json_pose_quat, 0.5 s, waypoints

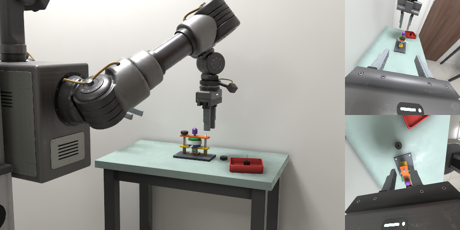R 573 -314 112, 0 0 -100, -100 -6 0, 35. L 541 -37 132, 11 -96 -26, -99 -11 0, 70. Base. Camera -719 -887 379, 86 48 -16, 48 -87 1
{"right": {"position": [0.573, -0.314, 0.112], "rotation": [0.001, -0.729, 0.684, -0.002], "gripper": 0.035}, "left": {"position": [0.541, -0.037, 0.132], "rotation": [0.405, 0.592, -0.530, 0.454], "gripper": 0.070}, "base": [0.000, 0.000, 0.000]}

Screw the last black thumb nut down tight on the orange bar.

{"right": {"position": [0.579, -0.359, 0.084], "rotation": [-0.001, -0.957, 0.290, -0.003]}, "left": {"position": [0.541, -0.036, 0.132]}}
